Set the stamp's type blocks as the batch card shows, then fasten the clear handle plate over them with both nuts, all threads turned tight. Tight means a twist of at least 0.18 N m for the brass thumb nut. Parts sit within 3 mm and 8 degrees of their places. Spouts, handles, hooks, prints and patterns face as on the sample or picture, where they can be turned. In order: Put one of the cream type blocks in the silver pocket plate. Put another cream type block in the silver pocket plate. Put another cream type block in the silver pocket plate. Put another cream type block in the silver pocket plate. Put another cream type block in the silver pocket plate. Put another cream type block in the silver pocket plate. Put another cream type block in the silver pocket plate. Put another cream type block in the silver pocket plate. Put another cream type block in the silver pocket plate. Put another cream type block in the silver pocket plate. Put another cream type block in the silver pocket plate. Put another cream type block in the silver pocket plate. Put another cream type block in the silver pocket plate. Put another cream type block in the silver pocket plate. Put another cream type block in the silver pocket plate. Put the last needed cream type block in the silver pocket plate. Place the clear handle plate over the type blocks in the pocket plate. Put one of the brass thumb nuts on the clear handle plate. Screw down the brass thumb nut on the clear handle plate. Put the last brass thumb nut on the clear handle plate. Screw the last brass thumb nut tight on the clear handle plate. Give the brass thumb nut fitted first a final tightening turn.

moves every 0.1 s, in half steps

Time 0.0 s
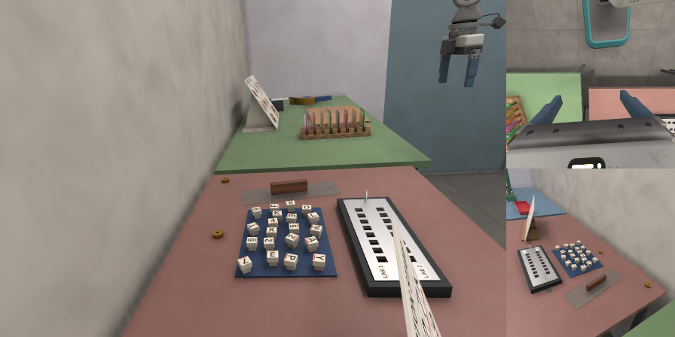C521 R645533474500600500499500400110e714430432

hold
R500494500
R500480500e500482500
R500464500e500464500
R500456500e500456500
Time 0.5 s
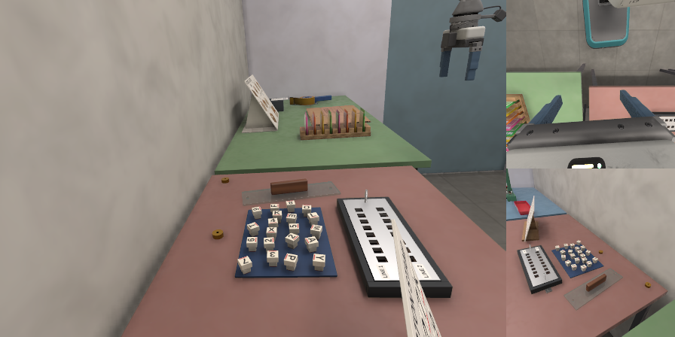C521 R645527474500600500499500400110e715427432

R500460500e500458500
R500470500e498464502
R500486500e498480502
hold
hold
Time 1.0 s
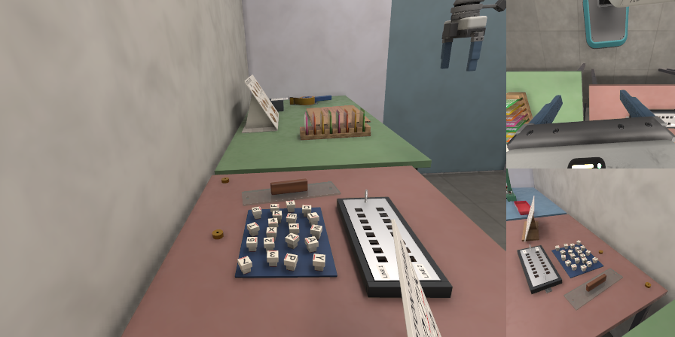C521 R644522474500600500499500400110e714420433

hold
hold
hold
B504500503
B512500509
B520500517
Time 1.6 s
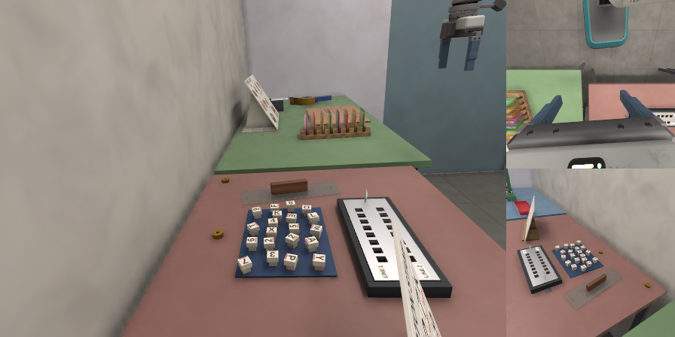C521 R641522474500600500500500400110e712420432

B527501526
R498500498 B534501534
B540502541
B545502546
B549502550
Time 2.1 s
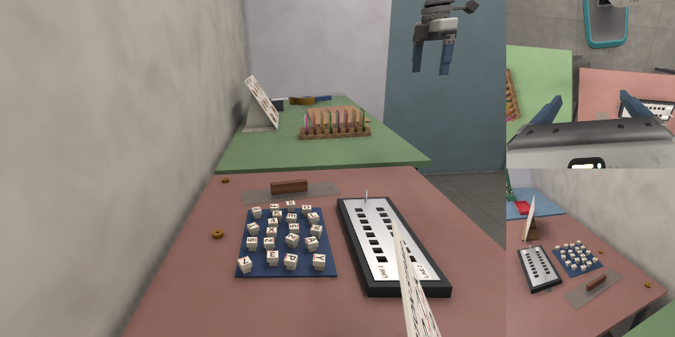C521 R616522463500600500509500400110e693420429

R500500500 B551503553
B551504554
B549505553
B547505549
B543506542
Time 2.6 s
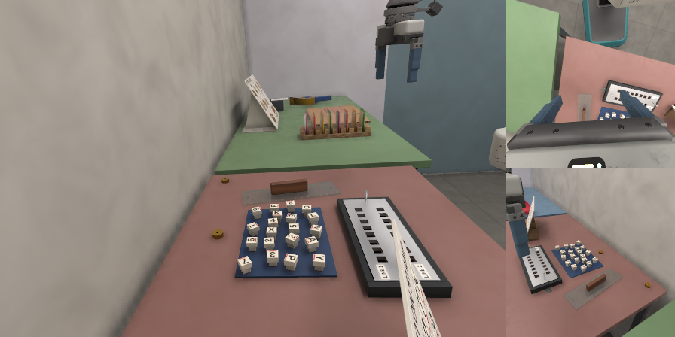C521 R585522443500600500525500403110e665420421

B538507534
B531507524
B524508512
R501500502 B516508501
hold
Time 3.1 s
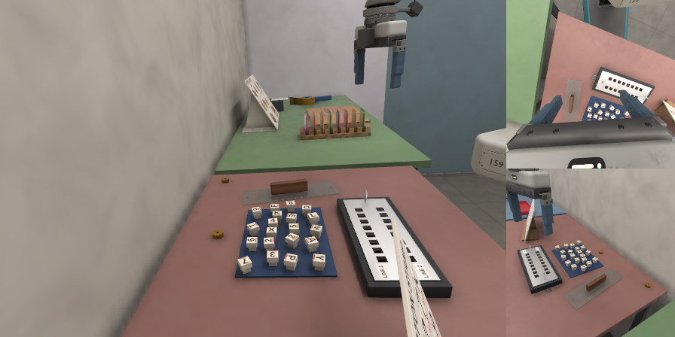C521 R570522430500600500533500406110e650420415

hold
R504498501
hold
hold
R498502500500500500460 B500500500
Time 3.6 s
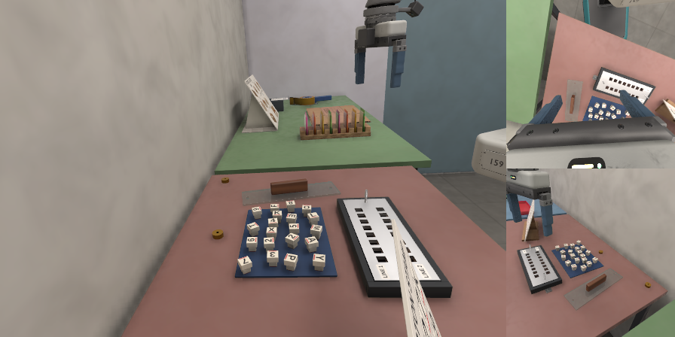C521 R571522431500600500532500405110e651420415

R497504497500500500460
R490510491500502500460
R475522484
R459538476500504500460
R448548467500506502460
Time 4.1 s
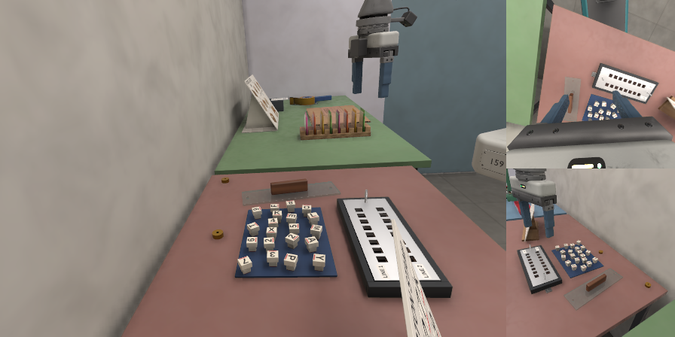C521 R565528427500600500530500405078e644421415

R436560458500506500460
R427570452500508500460
R425574451500508502464
R427574452500508502500
R429574454500508502500
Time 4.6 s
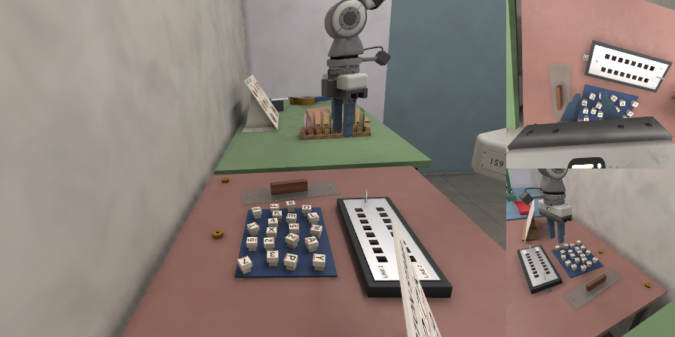C521 R545547414500600500523500403033e620430413

R429576454500508500500
R434576458500506500500
R439574461500506502500
R450572468500506502500
R461568474
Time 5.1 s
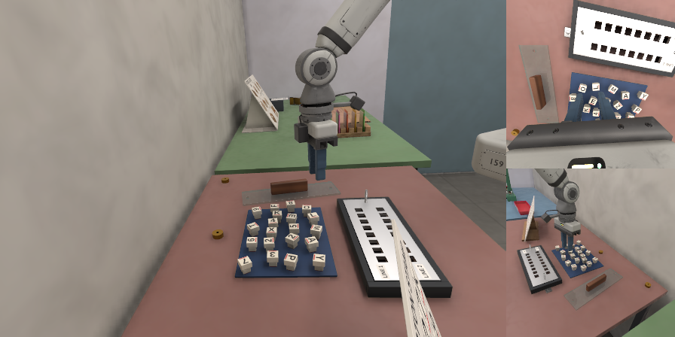C521 R529567404501600501517500402029e598445408

R475554484500502502500
R487538493
R496522499
R500510500
hold
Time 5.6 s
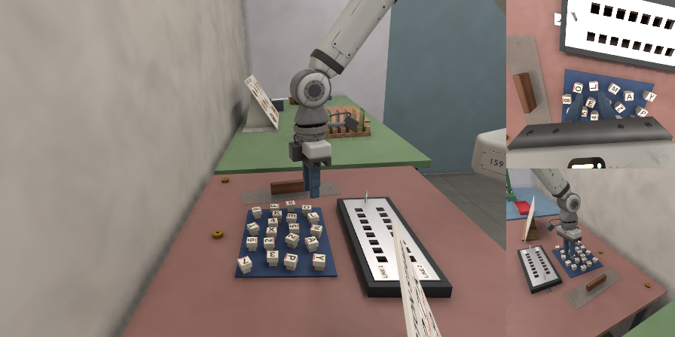C521 R527575402500600500517500401029e592451407

R502500500
hold
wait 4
R500502500
R500508498
R501518496
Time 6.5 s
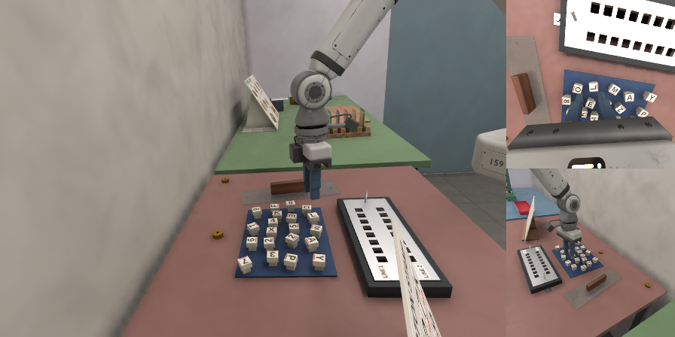C521 R527576402500600500517500401029e591451407

R501530494
R500534492
R500532492
R501522494
R500512498
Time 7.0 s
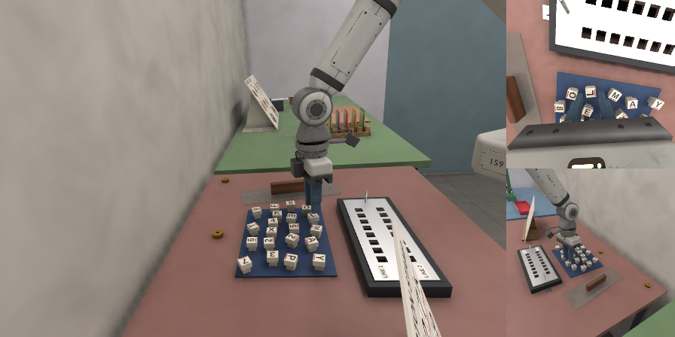C521 R527584401500600500517500401029e588456406

hold
hold
hold
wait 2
R500512500
R500524500
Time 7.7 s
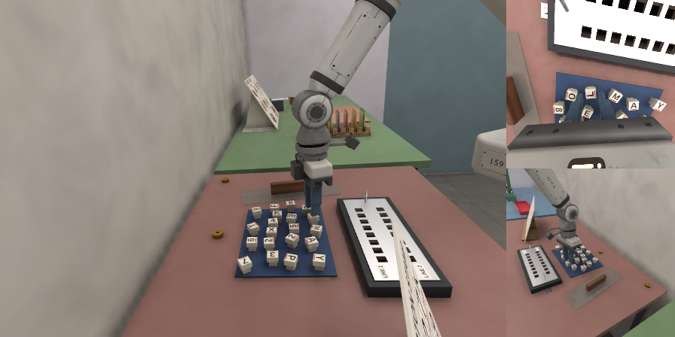C521 R527586401500600500517500401029e587457406

R500528500
R500522500
R502514500
hold
hold
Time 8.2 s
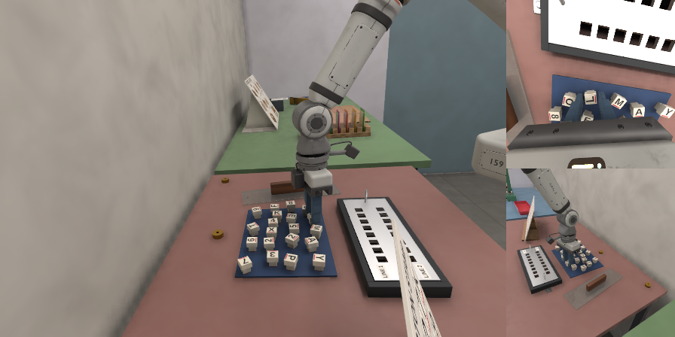C521 R527590401500600500517500401029e585460405

R500498500498500500472
hold
R500500500500500500500
hold
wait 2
R500496500
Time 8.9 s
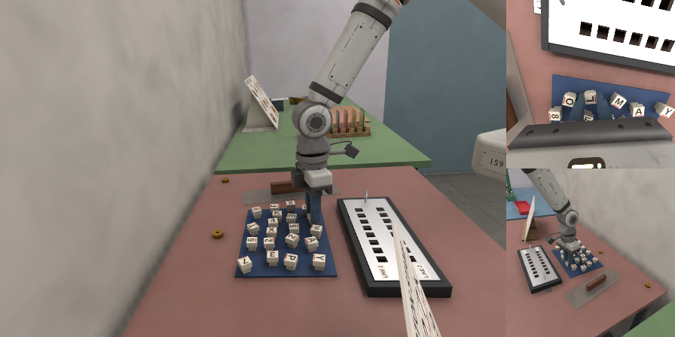C521 R527590401500600500517500401020e585460405

R500490500
R500476500
R502462499500498500500
R510446486500486500500
R518438469500472500500
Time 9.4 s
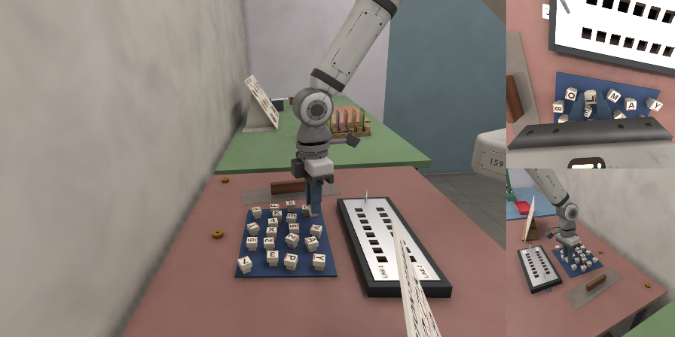C521 R527582399500600500521500402020e589454405

R531450446500450500500
R542468426500432498500
R550486411500420498500
R555496406500414500500
R555500408498412500500
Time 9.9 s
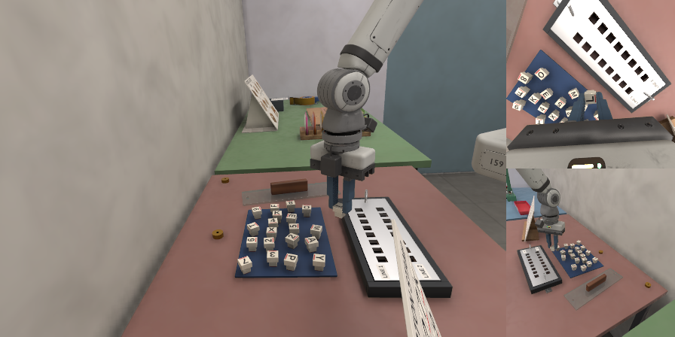C521 R539575380500600500575500434020e598447395

R551502414498416500500
R545510424500428500500
R537518439500442500500
R524524460498462500500
R511528480498482500500
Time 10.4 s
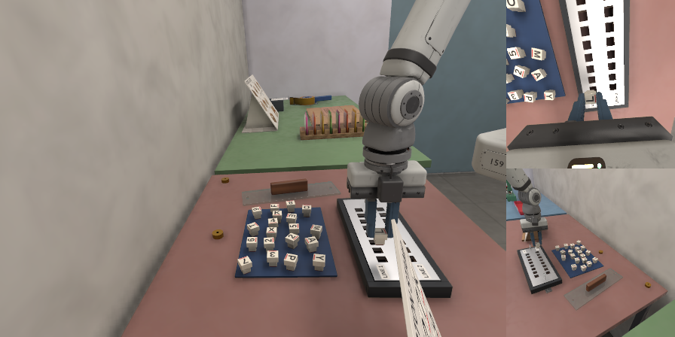C521 R550578361500600500599500488020e602446384

R504522493500494500500
R500512498
hold
hold
hold
hold
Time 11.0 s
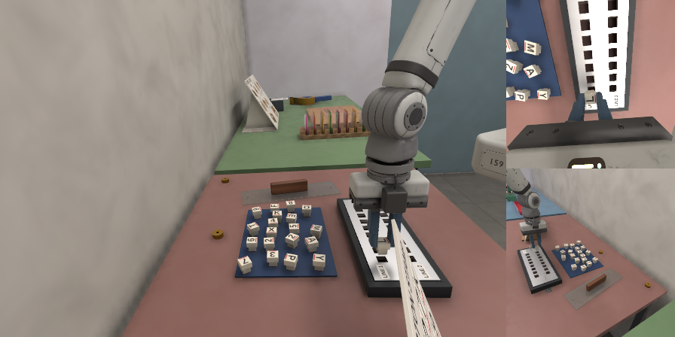C521 R550581361500600500600500490020e600448383

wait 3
R502506500
R504514501
R504518501500498500500
R502518500
R500516500
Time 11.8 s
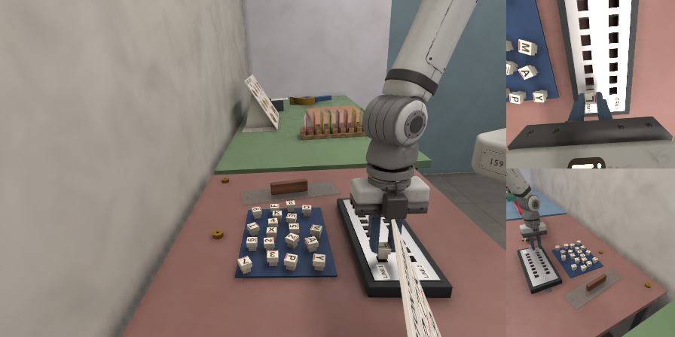C521 R551585361500600500600500491020e599450382

R500516500
R500516500
R500516500
hold
R500502500
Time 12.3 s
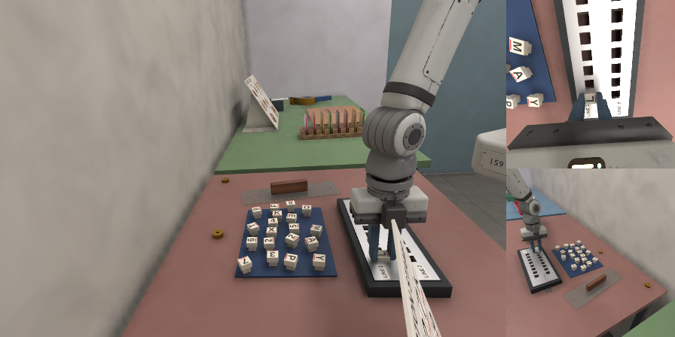C521 R551589361500600500600500491021e597452381

hold
hold
R502500500500500500510
R502500500500500500508
hold
R500500500
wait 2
R500498500
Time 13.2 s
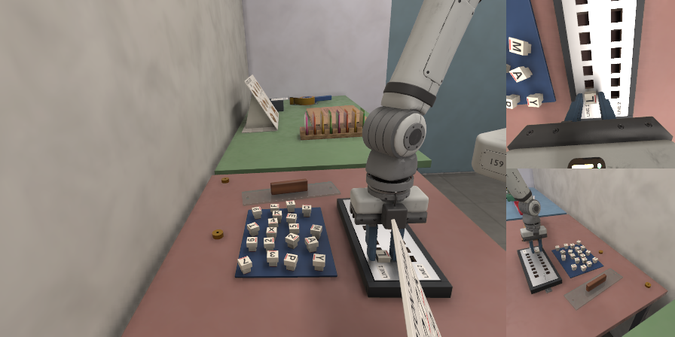C521 R551589361500600500600500491028e597452381

R500496500
R500486500
R500474502500502500500
R493464513500512500500
R485460529500528500500
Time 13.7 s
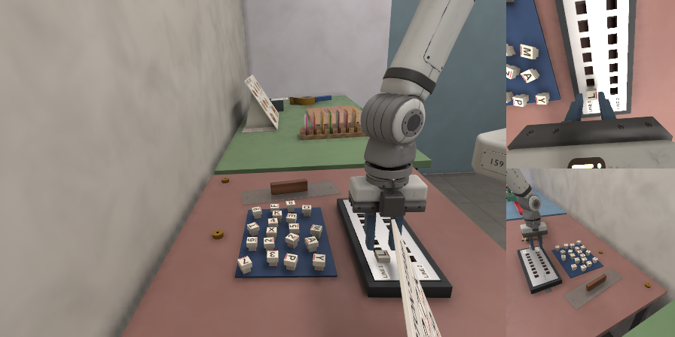C521 R550584362500600500599500488028e599449383

R474466549500548500500
R465480568500566500500
R458490580500576500500
R455496586500582500500
R454500588500586500500
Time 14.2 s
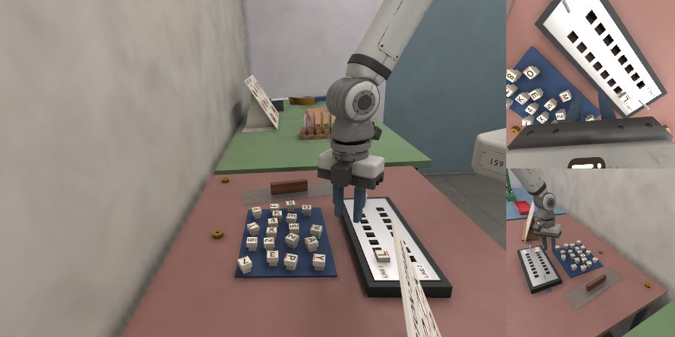C521 R540579382500600500569500427028e597448394

R454500588500586500500
R454500588500584500500
R457502586502582500500
R461506579502576500500
R465510568500566500500
